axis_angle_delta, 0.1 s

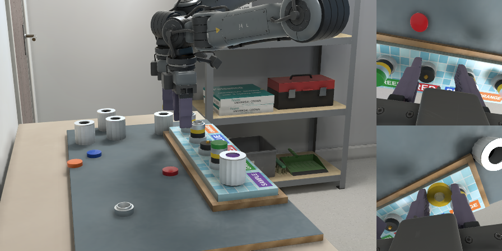R 199 -218 131, 0 -1 -100, -29 -96 1, 37. L 198 -63 130, -1 0 -100, 0 -100 0, 54. Base. Camera 467 1105 474, -23 -93 -29, -97 24 -1

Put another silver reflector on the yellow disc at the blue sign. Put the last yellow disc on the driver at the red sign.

right position: -1.2 3.8 0.1; rotation: 1.00 -0.02 -0.05 0.2; gripper: 2.9
left position: 3.2 4.2 -0.9; rotation: 0.73 -0.64 0.25 0.1
base: 0.0 0.0 0.0
